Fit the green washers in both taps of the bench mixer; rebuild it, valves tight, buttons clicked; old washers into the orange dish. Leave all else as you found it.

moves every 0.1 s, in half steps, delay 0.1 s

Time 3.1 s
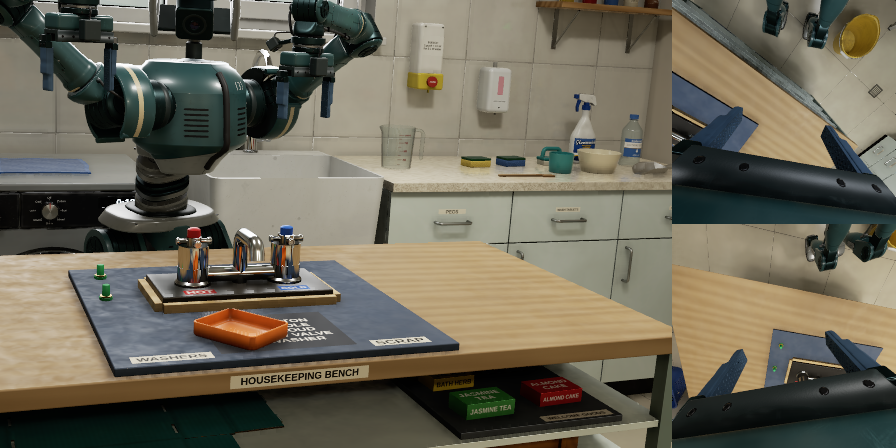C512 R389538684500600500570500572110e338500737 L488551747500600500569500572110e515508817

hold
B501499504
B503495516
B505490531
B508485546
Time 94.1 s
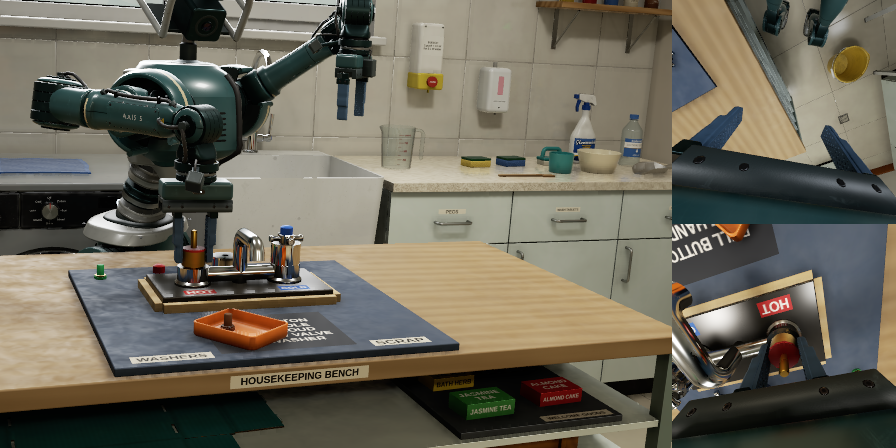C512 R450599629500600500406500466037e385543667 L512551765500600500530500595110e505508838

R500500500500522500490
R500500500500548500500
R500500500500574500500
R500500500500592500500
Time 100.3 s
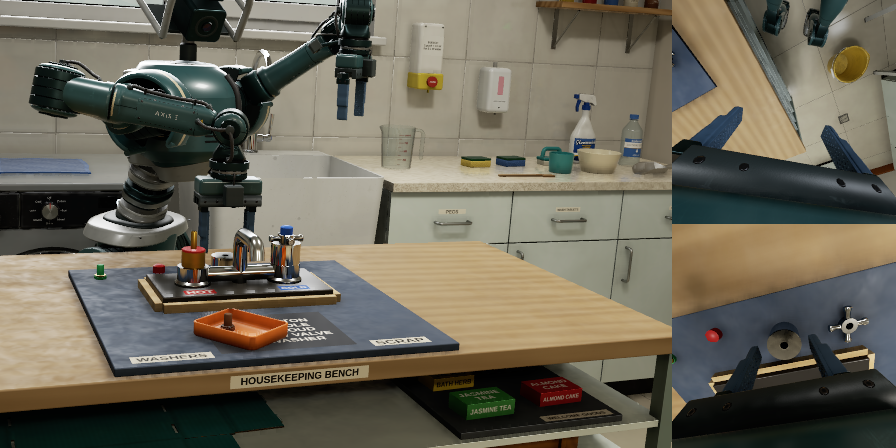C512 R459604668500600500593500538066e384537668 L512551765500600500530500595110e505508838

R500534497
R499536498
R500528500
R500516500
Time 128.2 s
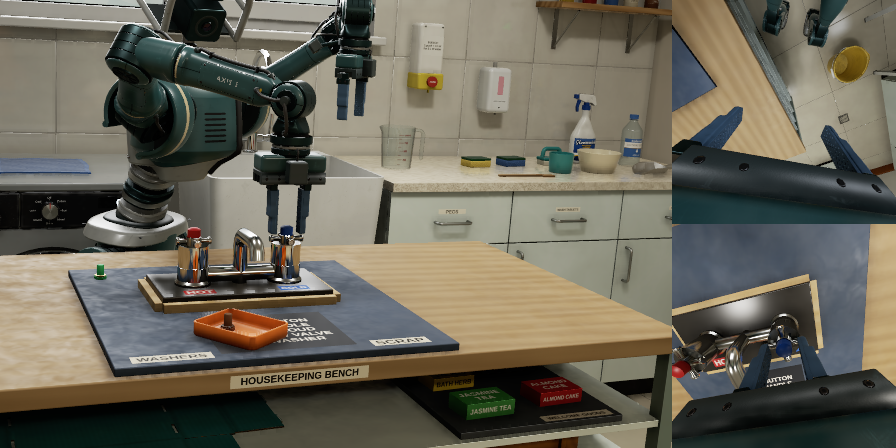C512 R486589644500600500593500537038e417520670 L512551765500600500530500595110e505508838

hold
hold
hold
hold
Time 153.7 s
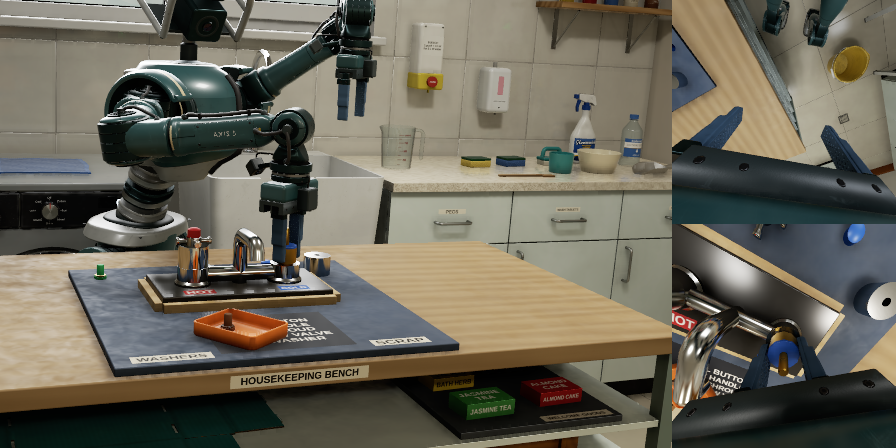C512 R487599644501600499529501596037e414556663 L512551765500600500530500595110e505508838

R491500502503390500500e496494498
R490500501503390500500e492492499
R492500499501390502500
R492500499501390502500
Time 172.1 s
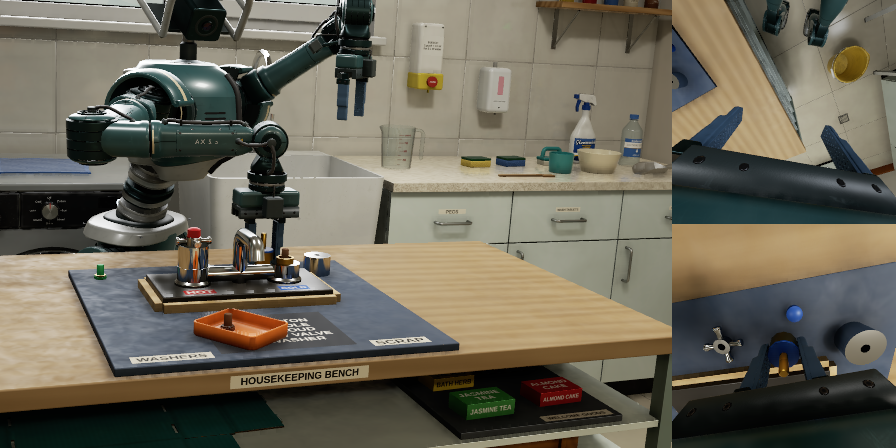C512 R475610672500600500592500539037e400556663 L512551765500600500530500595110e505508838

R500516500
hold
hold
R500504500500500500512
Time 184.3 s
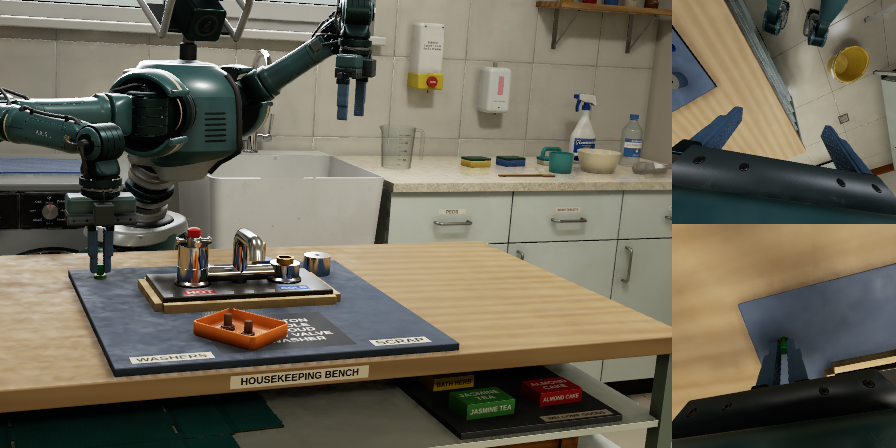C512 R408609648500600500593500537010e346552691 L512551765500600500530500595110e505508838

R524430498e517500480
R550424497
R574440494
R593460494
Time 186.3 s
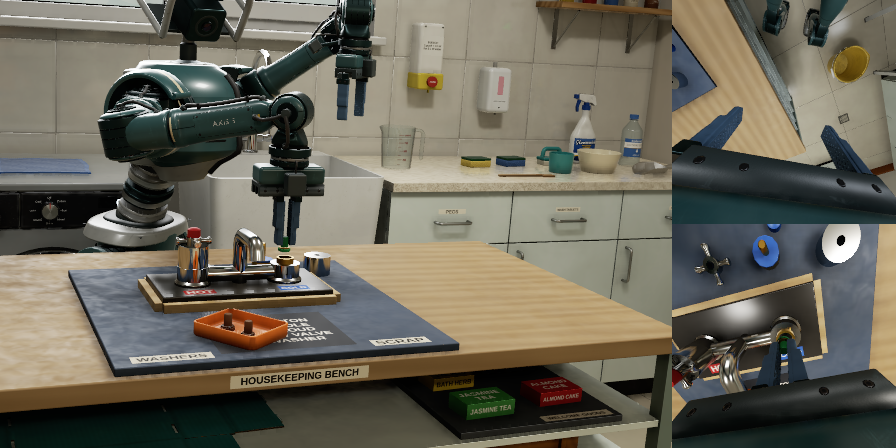C512 R486594644500600500593500538010e414554663 L512551765500600500530500595110e505508838

hold
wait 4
R501502502
R504506502
R504510502
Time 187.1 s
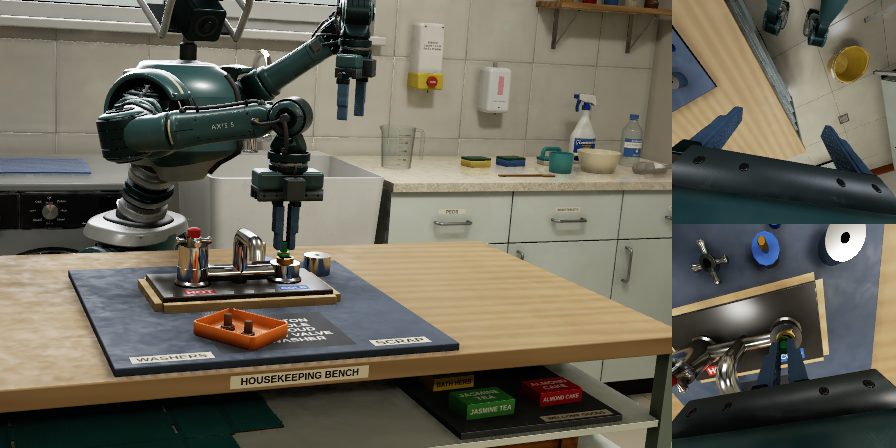C512 R486595644500600500593500538010e414554663 L512551765500600500530500595110e505508838

R503512500
R500512500
R500510500
R500506500
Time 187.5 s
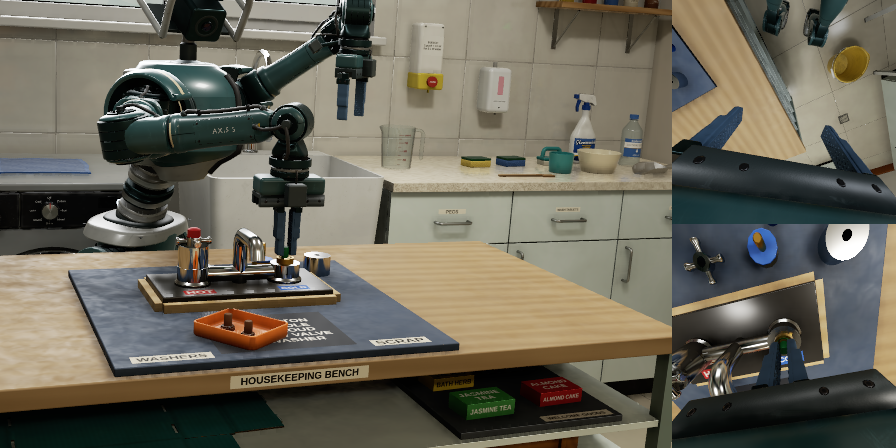C512 R487598644500600500593500538010e414555663 L512551765500600500530500595110e505508838

hold
hold
R500500500500500500540
R500500500500500500540
R500500500500500500540
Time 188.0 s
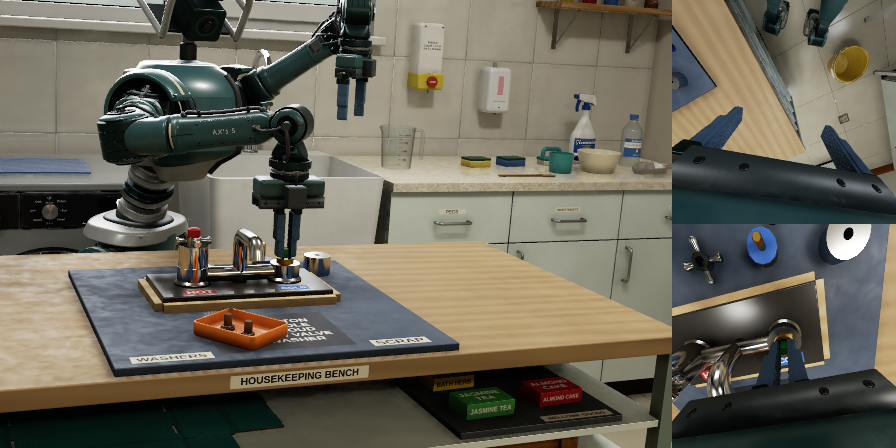C512 R487598644500600500593500538017e414555663 L512551765500600500530500595110e505508838

R500500500500500500532
hold
hold
hold
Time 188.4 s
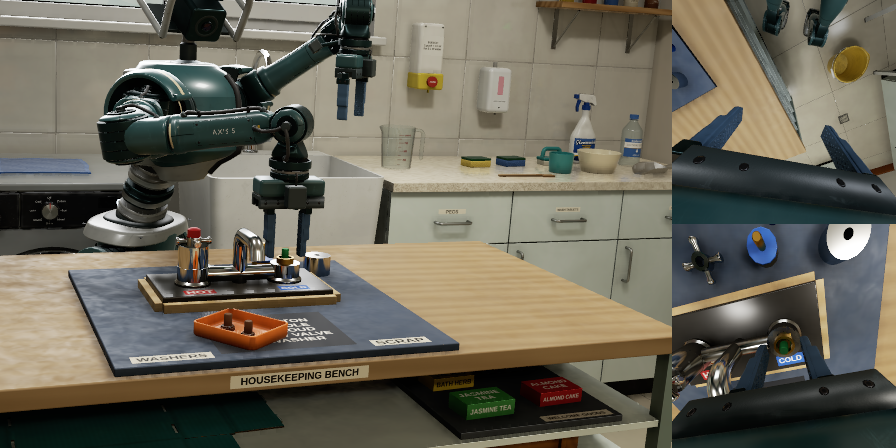C512 R487598644500600500593500538050e414555663 L512551765500600500530500595110e505508838

hold
hold
hold
R500496500
R500474500
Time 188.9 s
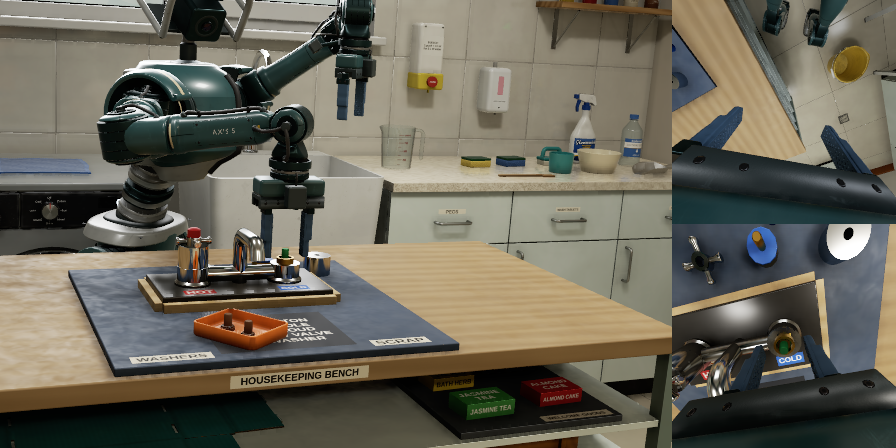C512 R486598644500600500593500538054e414555663 L512551765500600500530500595110e505508838

R498452507
R487448534
R475460566
R467482584
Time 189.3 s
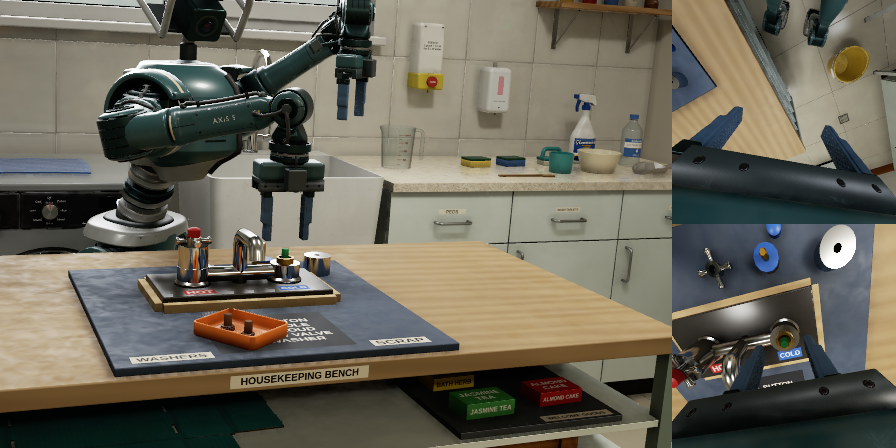C512 R485589649500600500593500538054e411553663 L512551765500600500530500595110e505508838

R463504592
R463524589
R467538578
R479546549
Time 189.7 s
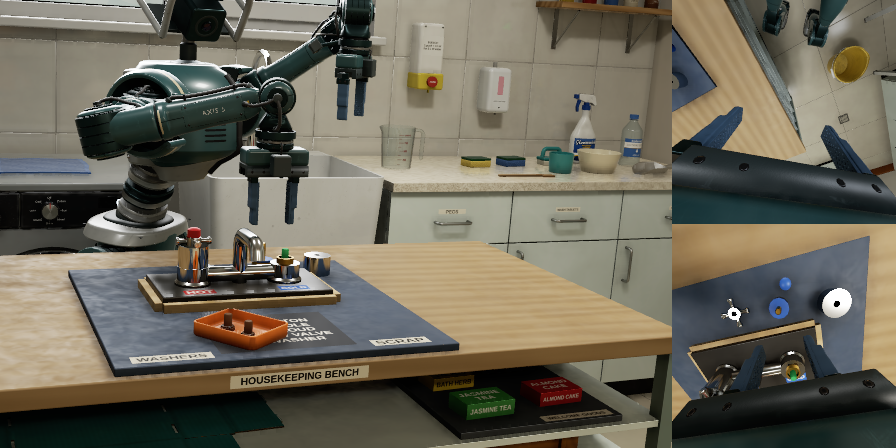C512 R477590668501600499593500538054e402553663 L512551765500600500530500595110e505508838

R491546521
R498530504
hold
hold
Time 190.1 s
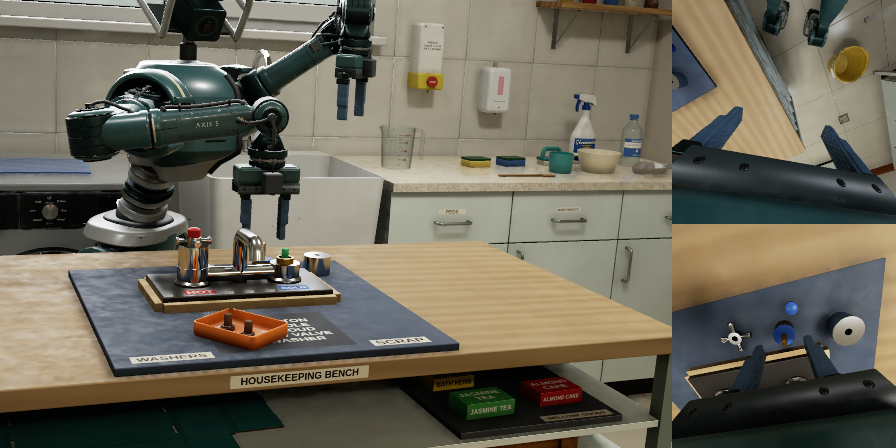C512 R475598672501600500593500538054e401554663 L512551765500600500530500595110e505508838

hold
hold
R501522502
R500546503
R498556501
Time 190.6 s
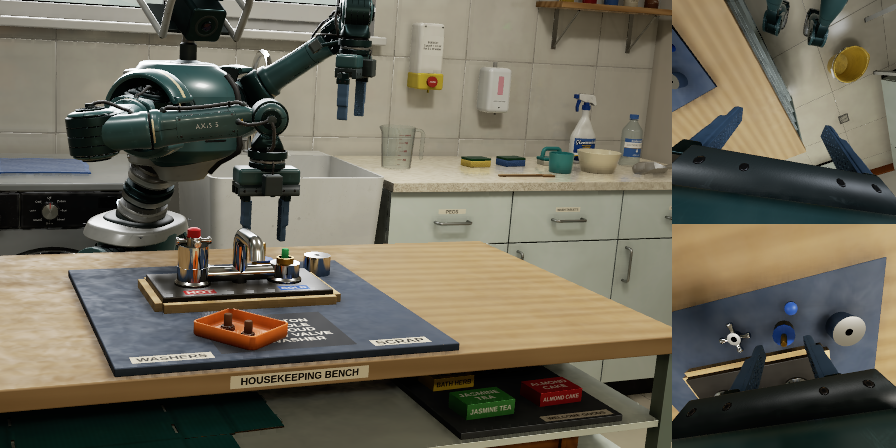C512 R475601673500600500593500538054e400555663 L512551765500600500530500595110e505508838

R498552501
R500540500
R500528500500502500500
R500516500
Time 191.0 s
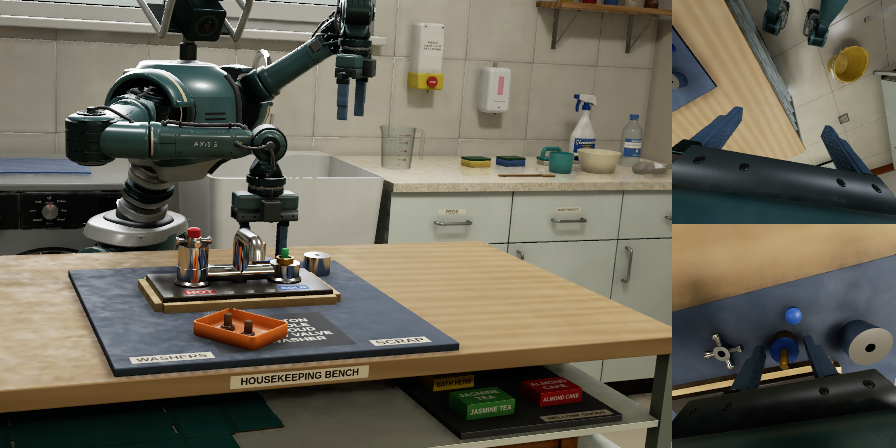C512 R475611673500600500593500538054e400556663 L512551765500600500530500595110e505508838

R500504500500500500500
R500500500
hold
R500500500500500500460
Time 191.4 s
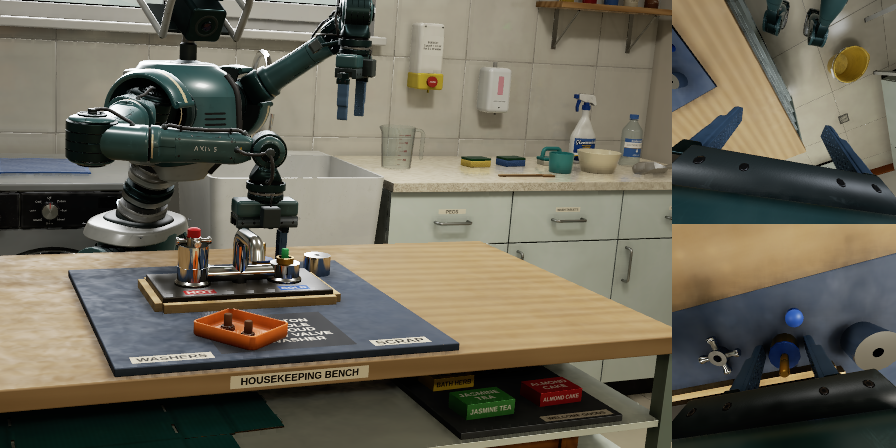C512 R475612673500600500593500537054e400557663 L512551765500600500530500595110e505508838

R500500500500500500460
R500500500500500500460
R500500500500500500460
hold
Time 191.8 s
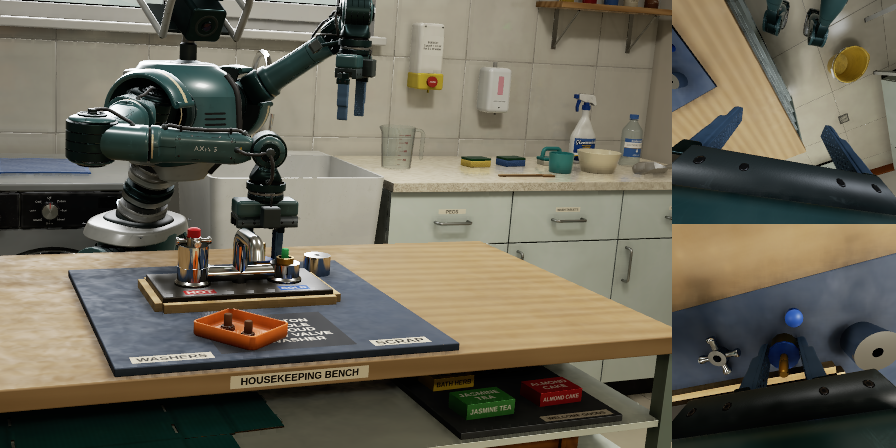C512 R475612673500600500593500537037e400557663 L512551765500600500530500595110e505508838

hold
R500496500500498500500
R500480500500484500500
R502460499500466500500
R502450496500436500500
R505448493502410499500e506488498
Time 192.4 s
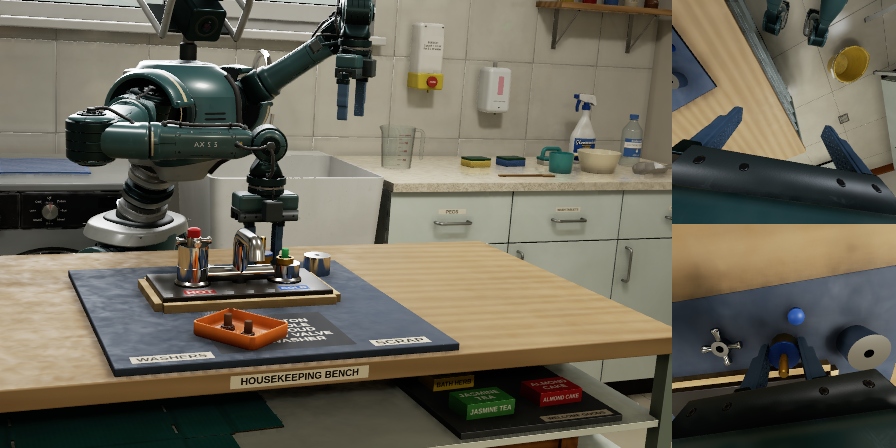C512 R475607672500600500584500554037e400556663 L512551765500600500530500595110e505508838

R508452485502398499500e509488498
R509456479500394500500e514492498
R511462472500392500500e514496498
R514464467502392499500e517494498
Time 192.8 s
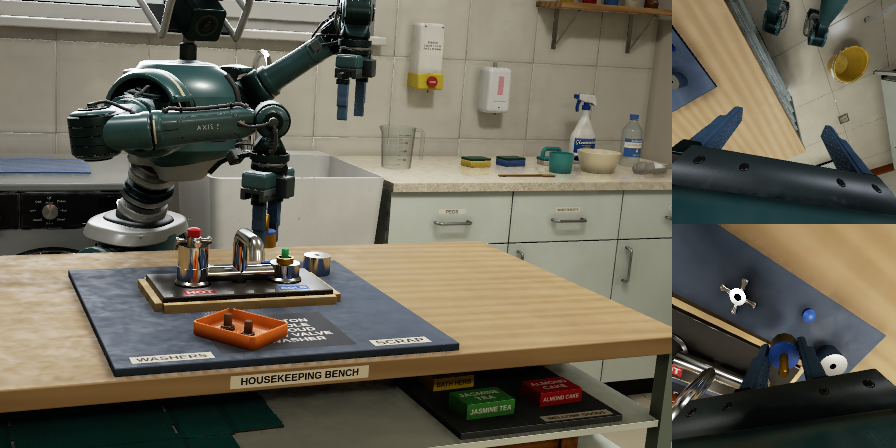C512 R477597669500600500523500597037e403554663 L512551765500600500530500595110e505508838

R516468460502394499500
R518472456500394500500
R519476452499394498500
R519476452500394497500
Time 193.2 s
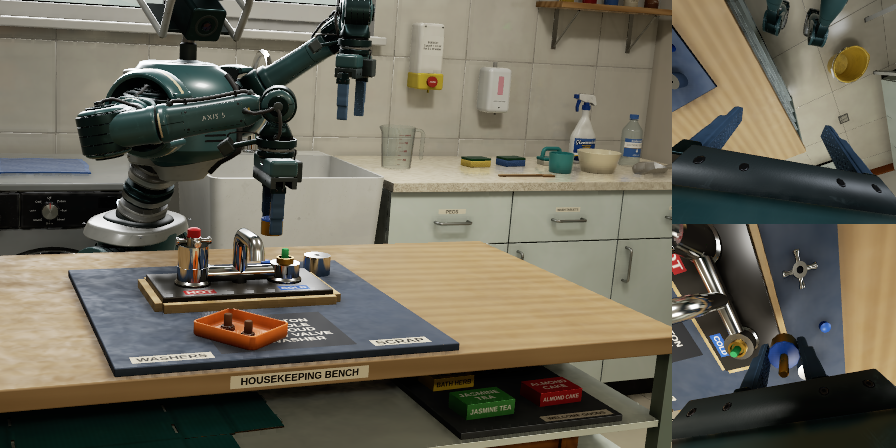C512 R480590660500600501447499585037e408553663 L512551765500600500530500595110e505508838

R519476452500392497500
R519476452499392498500
R518484456499394498500e528490502 Le498500501
R514496464500394500500e521490503
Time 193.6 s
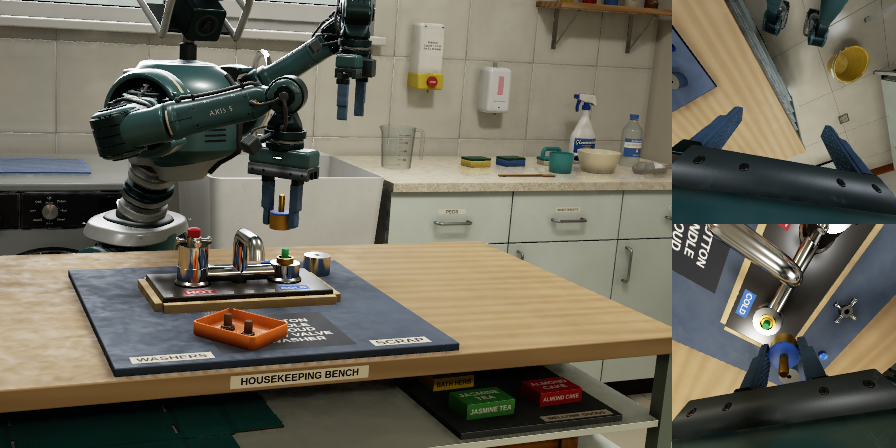C512 R485585649500600501402500521037e414552663 L512551765500600500530500595110e505508838

R509512474499394498500e511498501
R507524484499402498500e503504500
R503530492500426500500
R500526497500454500500
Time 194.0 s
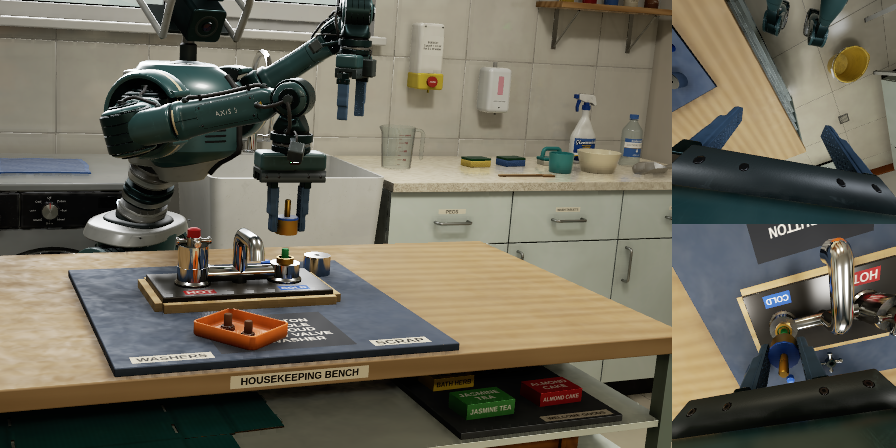C512 R487589644500600500413500450037e416552663 L512551765500600500530500595110e504508838

R500516500500478500500
hold
hold
hold
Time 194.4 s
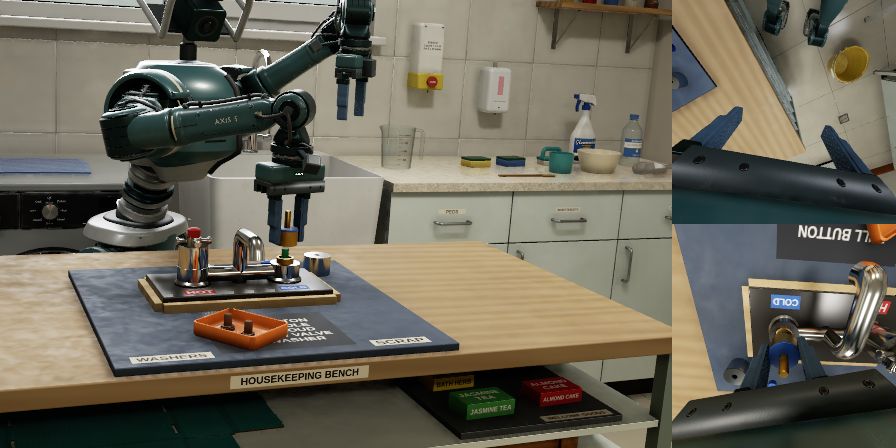C512 R487592644500600500422500438037e415553663 L512551765500600500530500595110e505508838

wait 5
R500510500
R499520498
R500524497
R500522500
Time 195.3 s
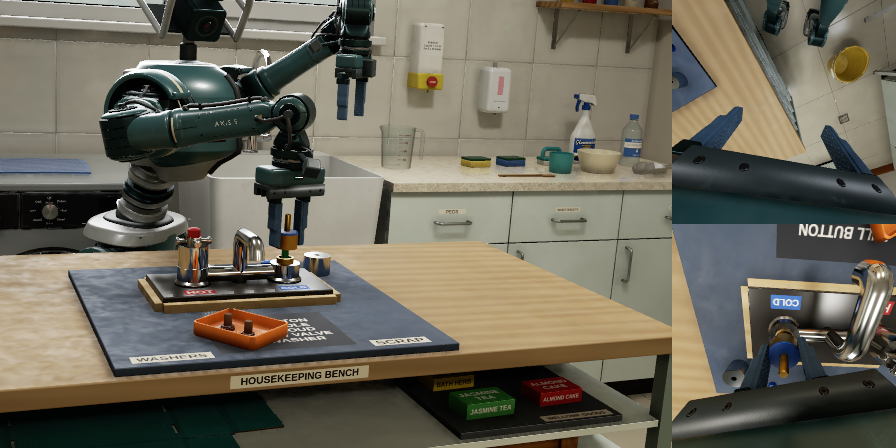C512 R487595644500600500422500438037e415554663 L512551765500600500530500595110e505508838

R500518500
R500514500
R500508500
hold
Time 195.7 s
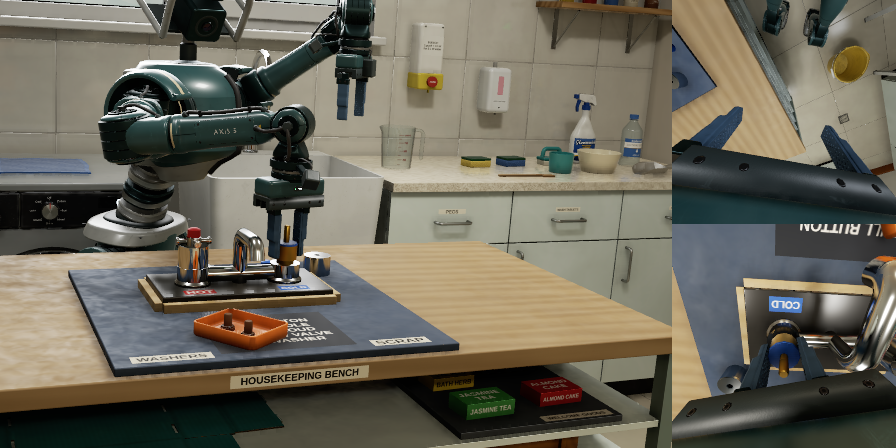C512 R487598644500600500422500438037e415555663 L512551765500600500530500595110e505508838

hold
R500504500500526500500
R498504501500556500500
R498504501500584500500
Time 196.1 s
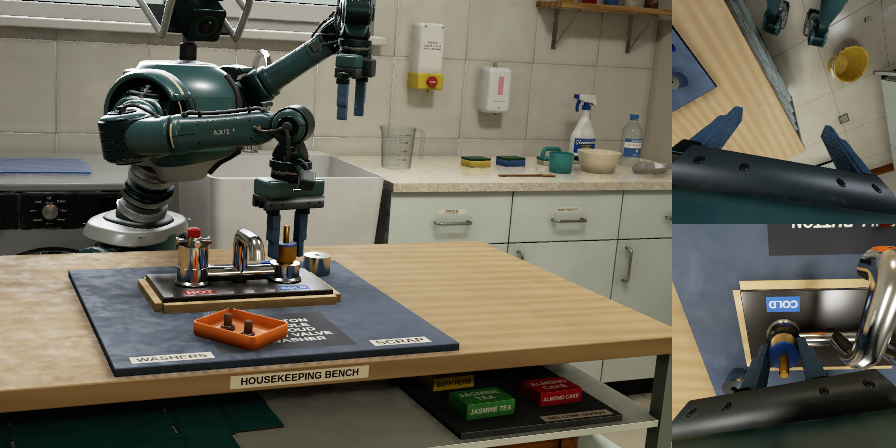C512 R487598644500600500411500454037e414555663 L512551765500600500530500595110e505508838

R498504501498600501500
R498504501498608501500
R498504501498610501500e499496498
R498504501498610501500
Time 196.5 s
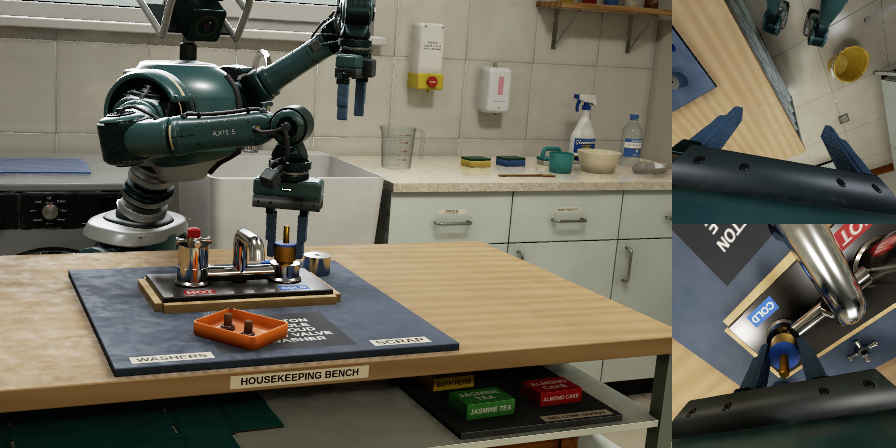C512 R487598644500600500404500529037e414555663 L512551765500600500530500595110e505508838

R498504501498610501500
R498504501500610503500
R498504501500610503500
R498504501500610503500
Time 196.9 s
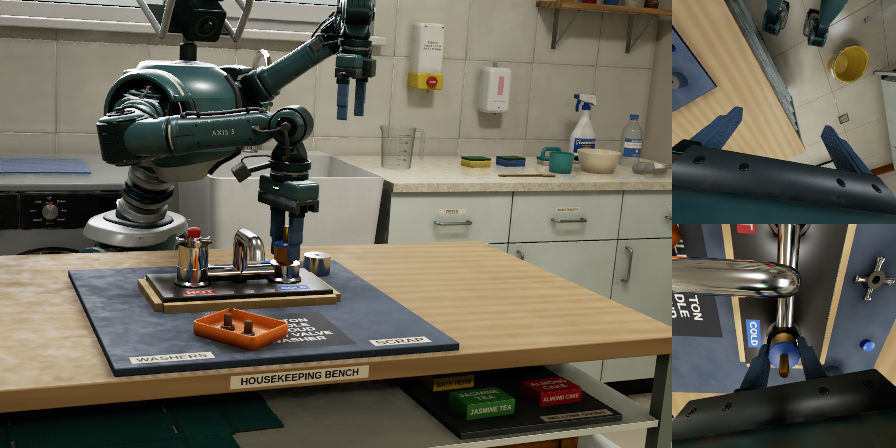C512 R487598644501600500456500590037e414555663 L512551765500600500530500595110e504508838

R500504500501610502500e500498500
R500504500501608502500
R500504500501610502500
R500504500501610502500
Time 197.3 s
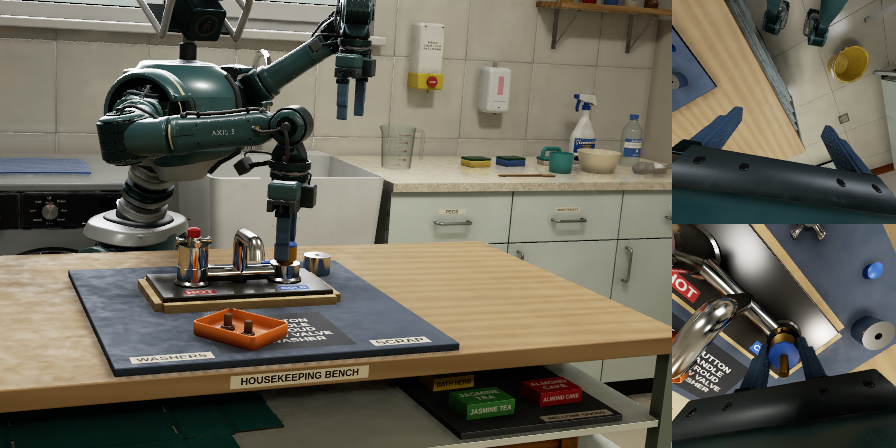C512 R486598644501600500535500594037e414555663 L512551765500600500530500595110e505508838

R500504500500610503500
R500504500498608501500
R500504500498608501500e497498500
R500504500498610501500
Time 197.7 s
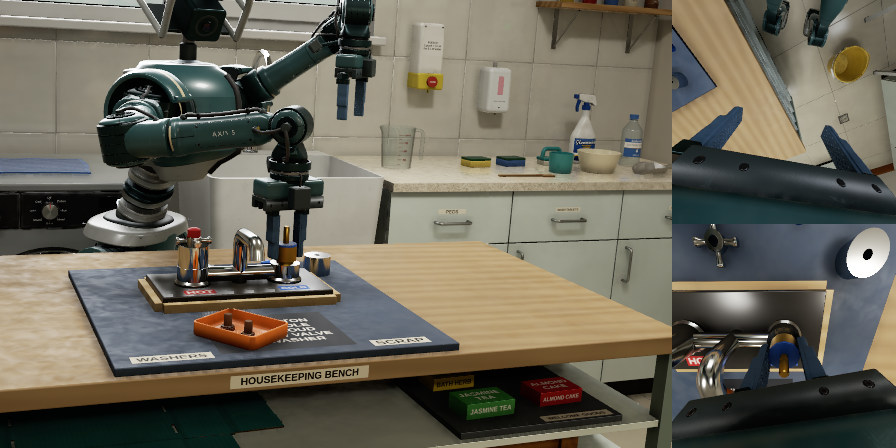C512 R487598644501600500592500540037e414556663 L512551765500600500530500595110e505508838

R500504500500610503500
R500504500500610503500
R500504500500610503500
R499504498500608503500e500498500
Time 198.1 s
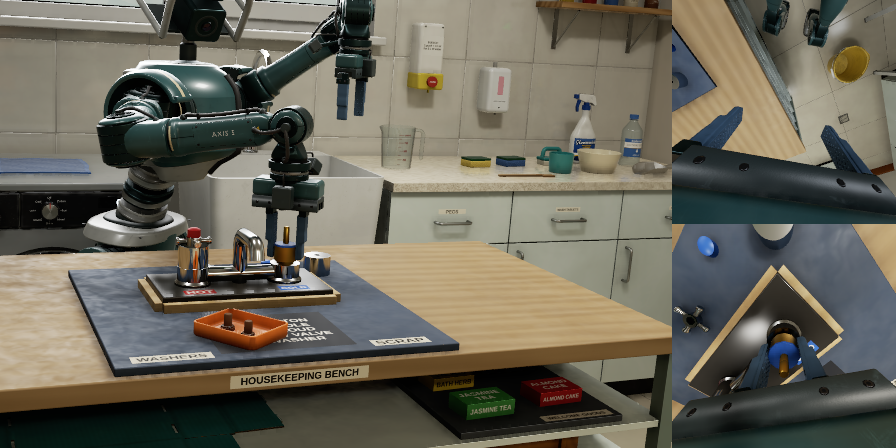C512 R487598644501600500592499460037e414556663 L512551765500600500530500595110e505508838

R497502500500602503500
R497502500500564503500
R498502501500524503500
hold
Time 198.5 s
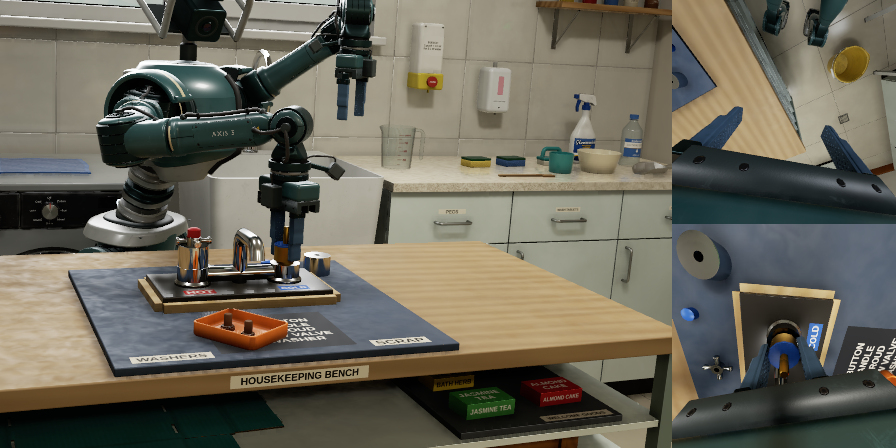C512 R487598644501600499562499422037e414556663 L512551765500600500530500595110e505508838

hold
R500500500500500500500
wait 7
R500500500500500500510
hold
hold
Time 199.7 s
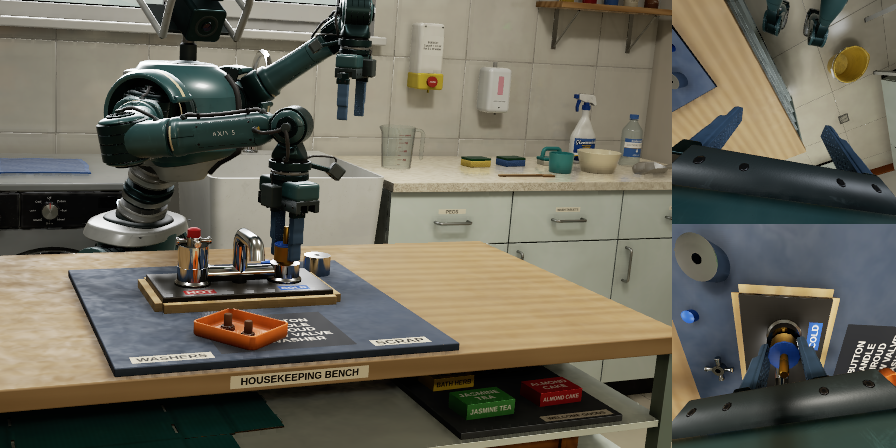C512 R487598644501600499562499421046e414556663 L512551765500600500530500595110e504508838

hold
hold
R500500500501472502500
R498502501501430502500
R498502501500402500500
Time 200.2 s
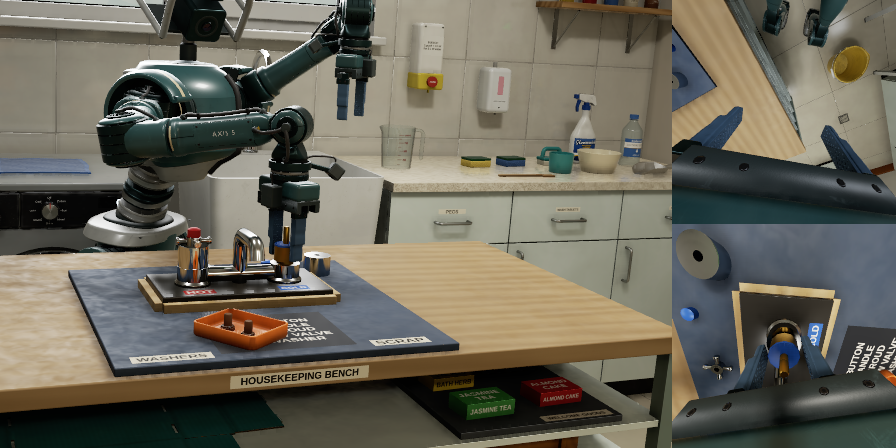C512 R487598644500600500573500432047e414556663 L512551765500600500530500595110e504508838

R499500498502396499500
R500498500502396499500
R501500502500394500500
R500500500500394500500e502492499
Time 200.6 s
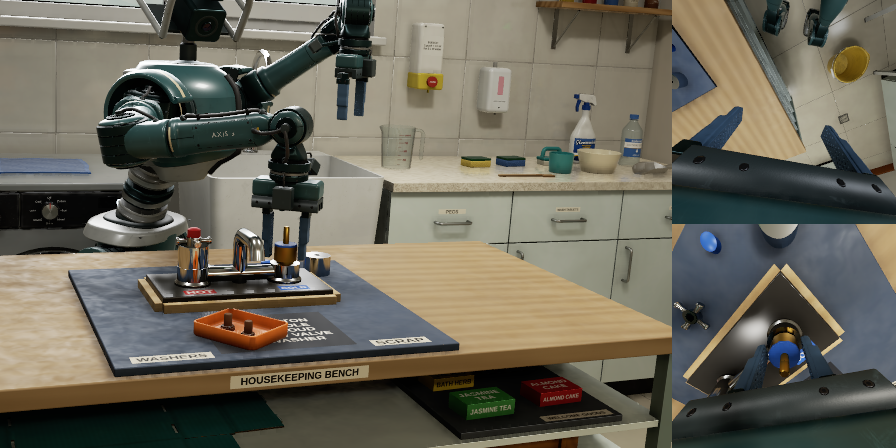C512 R486599644500600500600500502047e414557663 L512551765500600500530500595110e505508838

R500498500500396500500
R499498498502396499500
R500500500500394500500
R500500500500396500500
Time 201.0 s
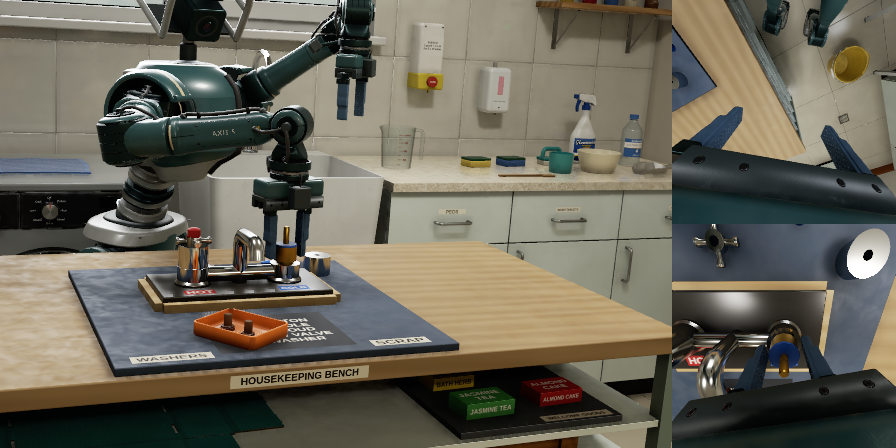C512 R486598644500600500569500573047e414556663 L512551765500600500530500595110e505508838

R500498500500396500500
R500498500502394499500
R500500500502394499500
R500500500500396500500e502494499
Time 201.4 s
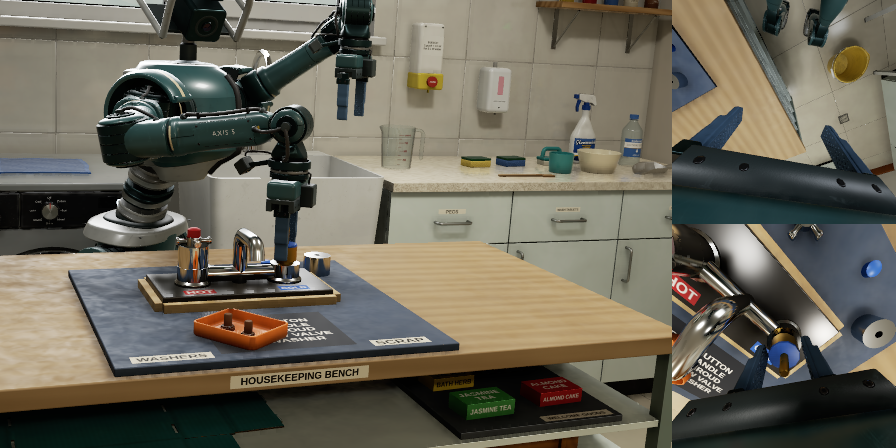C512 R486598644500600500497500600047e414556663 L512551765500600500530500595110e505508838

R500498500500396500500
R500498500500396500500
R500500500500396500500
R500500500500394500500
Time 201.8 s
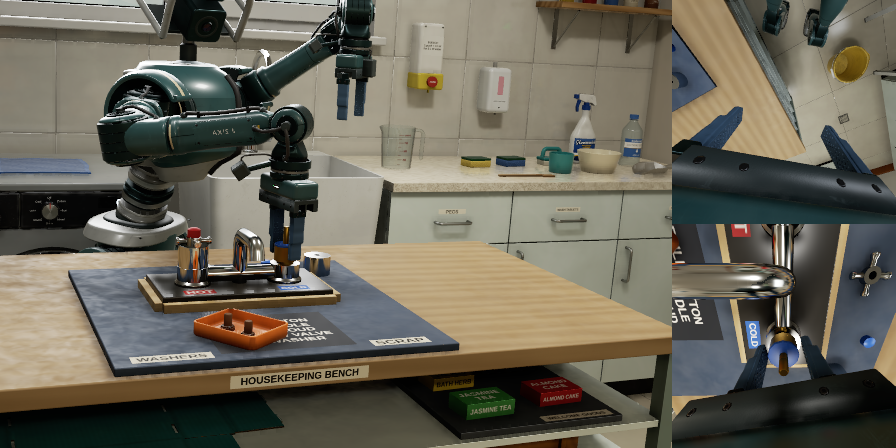C512 R486598644500600500428500569047e414556663 L512551765500600500530500595110e504508838

R500498500502394499500
R500498500502396499500e502494499
R500498500500396500500
R500498500500394500500
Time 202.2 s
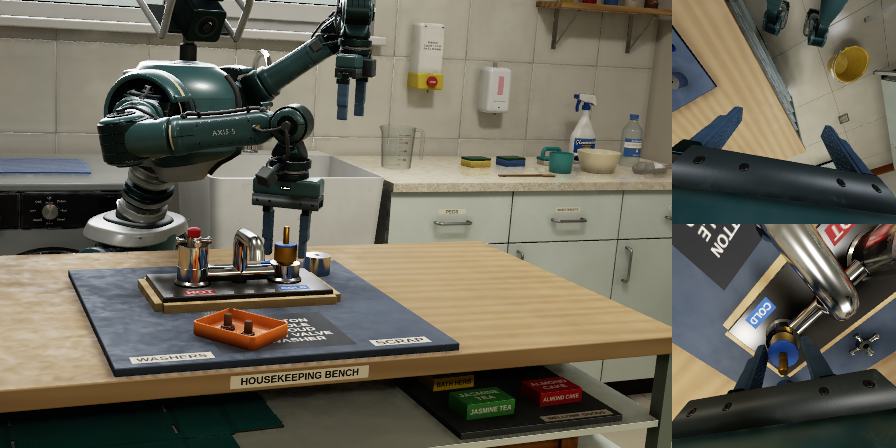C512 R486598644500600500400500498047e414555663 L512551765500600500530500595110e504508838

R500500500502394499500
R500500500502422499500
R500500500500466500500
hold
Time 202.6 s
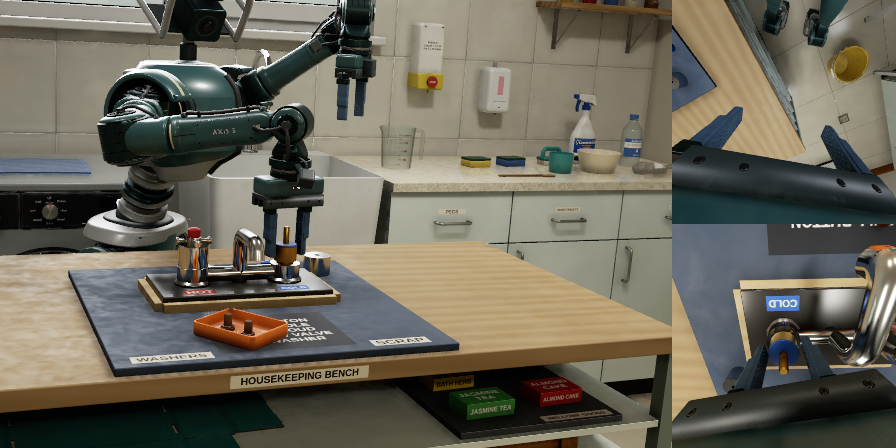C512 R486597644500600500421500438047e414555663 L512551765500600500530500595110e505508838

hold
R500500500500500500460
R500500500500500500460
R500500500500500500460
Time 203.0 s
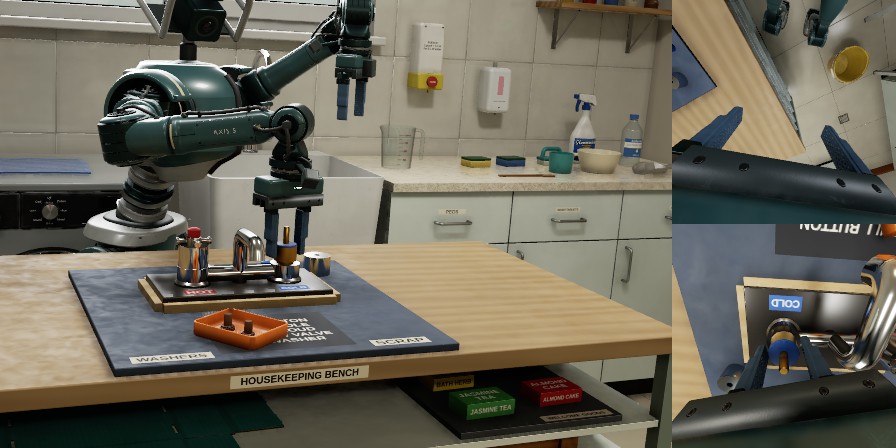C512 R486597644500600500422500438037e415555663 L512551765500600500530500595110e505508838

R500500500500500500462
hold
R502500499500518500500
R502500499500544500500
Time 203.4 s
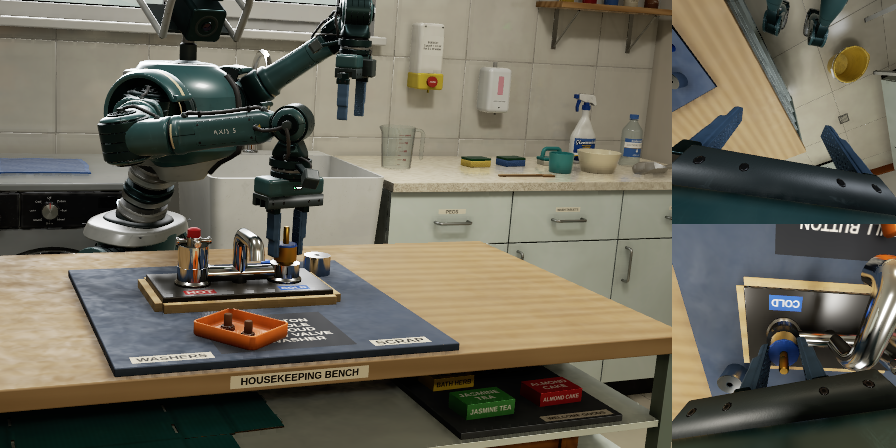C512 R486597644500600500419500441037e415555663 L512551765500600500530500595110e505508838

R502500499500572500500e497496500
R502500499498594501500
R500500497498604501500
R500500497498608501500
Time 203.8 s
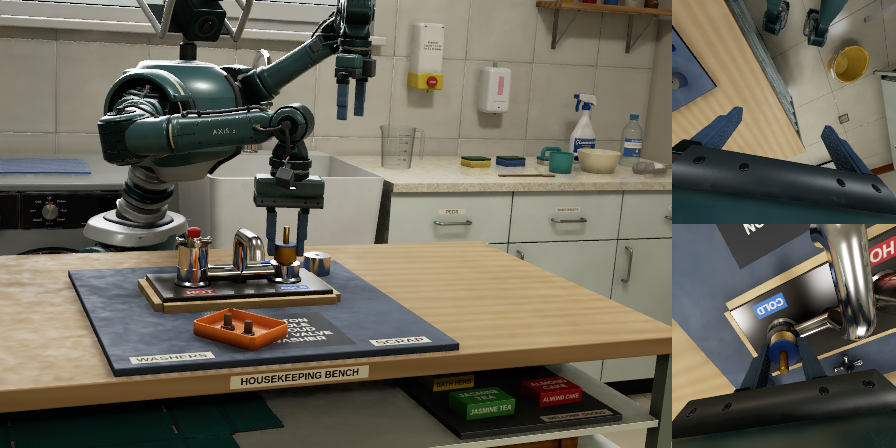C512 R487598644500600501400500501037e414555663 L512551765500600500530500595110e505508838

R500500497498610501500
R499500498498610501500
R499500498498610501500e499494498
R499500498500610503500
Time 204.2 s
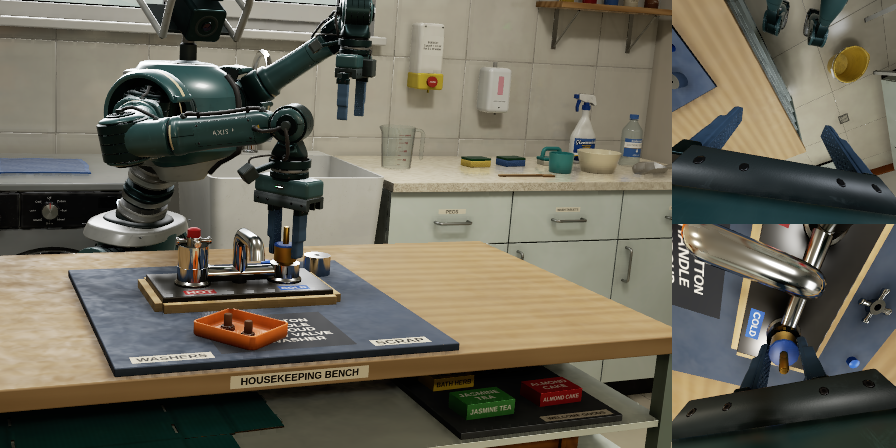C512 R487598644501600500432500574037e414555663 L512551765500600500530500595110e505508838

R499500498500610503500
R499500498500608503500
R499500498500608503500
R497500500500608503500
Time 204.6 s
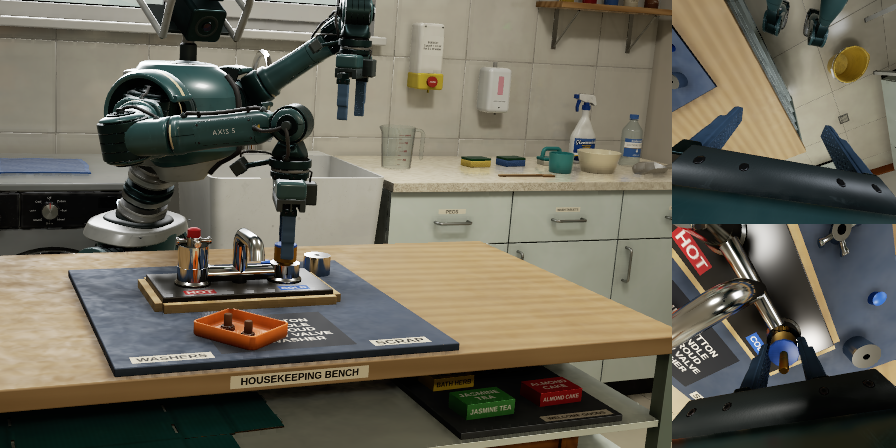C512 R487598644501600500507500600037e414556663 L512551765500600500530500595110e504508838

R497500500501610502500
R498500501500610500500e502498499
R498500501498608501500
R498500501500608503500
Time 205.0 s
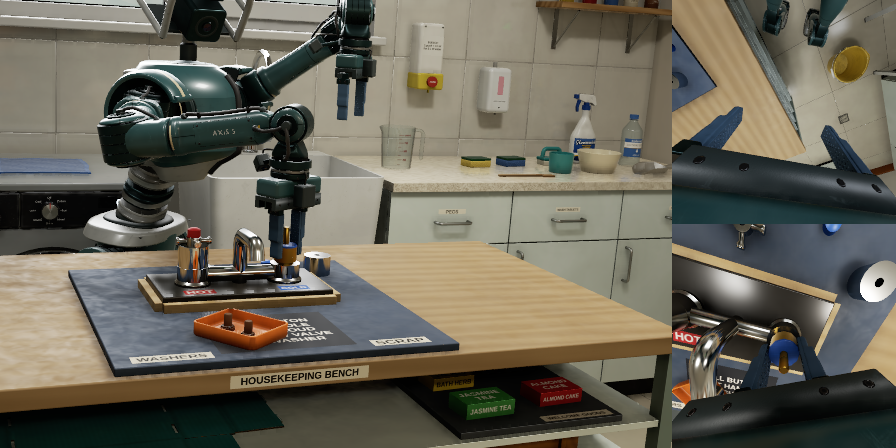C512 R487598644501600500577500563037e414556663 L512551765500600500530500595110e504508838

R498500501500608503500
R498500501498608501500e502496499
R498500501498608501500
R498500501500608503500
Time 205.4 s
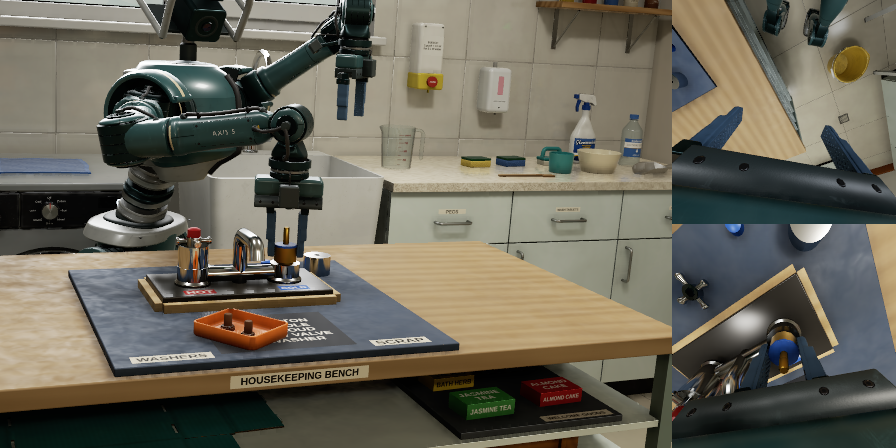C512 R487598644501600500599499488037e414556663 L512551765500600500530500595110e504508838

R500500500500608503500
R501500502500608503500
R501500502500582503500
R501500502501538502500
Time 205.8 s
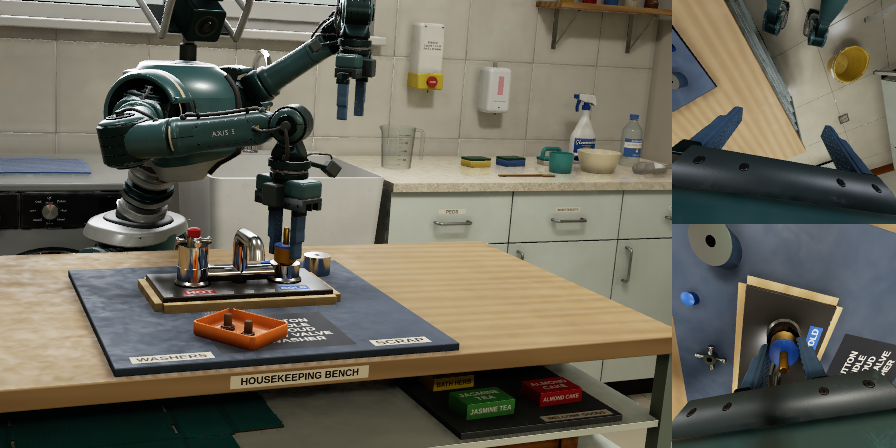C512 R486598644500600499565499424037e414557663 L512551765500600500530500595110e504508838

hold
hold
R501500502501500502510
hold
